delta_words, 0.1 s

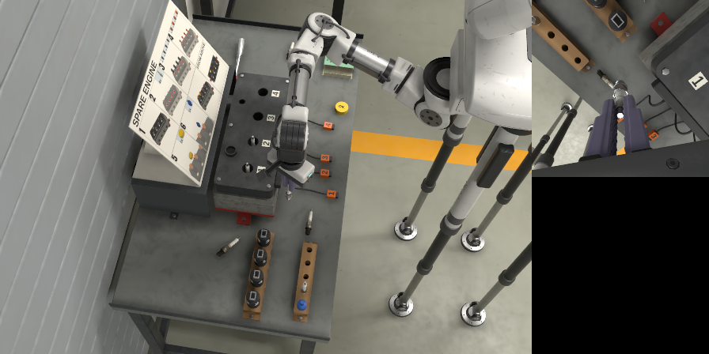R 58 1425 768, 0 100 -1, -78 1 63, 9. Base. Camera 1681, 0 87 48, 100 0 0

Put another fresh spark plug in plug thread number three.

R left 16 up 4 away 53 tipaway 0 close 9
